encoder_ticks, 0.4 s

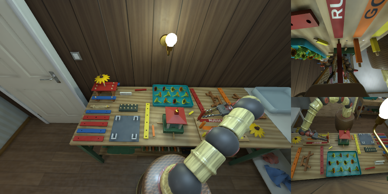R joints 72 62 9 60 34 99 29, 356 -504 113, 32 81 -50, -93 37 0, 17. Torso joints 235. Base. Camera 48 153 926, 63 -23 -74, -35 -94 0
2868,2758,2156,2730,2437,3179,2373,17,235,0,0,2048

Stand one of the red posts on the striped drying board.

2868,2765,2158,2727,2436,3173,2369,7,235,0,0,2048
